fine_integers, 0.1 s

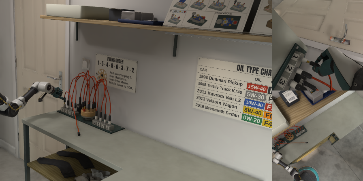R 698 -281 915, 59 -59 -54, 68 73 -6, 3, tips 18 33 125, 16 58 126, 7 45 63, -10 43 56, -22 42 51. Base. Camera -1203 -1607 1595, 90 35 -25, 37 -93 6
69752,-28092,91473,7619,20506,-4965,329,1763,3287,12478,1634,5768,12571,674,4464,6277,-1000,4280,5569,-2174,4154,5096,0,0,0

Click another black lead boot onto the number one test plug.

69654,-28137,90616,7680,20424,-4860,0,1839,5142,11870,1883,4128,11951,671,4465,6291,-1032,4356,5541,-2177,4202,5057,5,11,0
